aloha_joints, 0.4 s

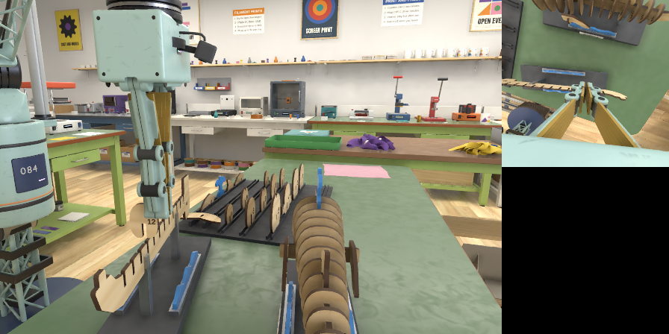R joints 27 60 57 1 64 -40, 940 -463 212, -1 2 -100, 22 -98 -2, 5. Torso joints 150. Camera 1202 -857 363, -29 93 -22, 95 30 0
[0.474, 1.051, 0.987, 0.013, 1.121, -0.703, 0.03, 0.150]

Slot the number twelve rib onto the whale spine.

[0.521, 1.117, 0.845, 0.005, 1.179, -0.790, 0.00, 0.150]
